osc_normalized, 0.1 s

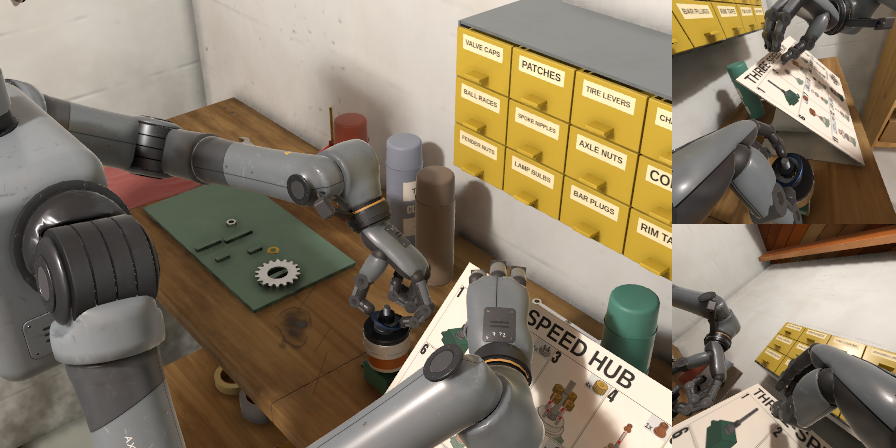R 472 -359 1131, 62 55 -56, 40 39 83, 12, tips 17 32 124, 25 61 124, 6 61 124, -14 61 121. L 455 -194 1009, -37 -12 -92, -52 85 9, 26, tips 17 -16 108, 26 -71 109, 6 -44 65, -13 -42 58. Base. Camera -139 -918 1780, 48 69 -54, 80 -60 -5

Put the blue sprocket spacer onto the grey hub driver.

[0.000, 0.000, 0.000, 0.000, 0.000, 0.000, 0.74, 0.000, 0.000, 0.000, 0.000, 0.000, 0.000, 0.000, 0.000, 0.000, 0.000, 0.000, 0.000, 0.000, 0.000, 0.000, 0.000, 0.000, 0.000, 0.24, 0.000, -0.009, -0.004, 0.001, -0.009, 0.000, 0.000, -0.006, 0.007, 0.000, 0.000, 0.007, 0.000, 0.000, 0.000]
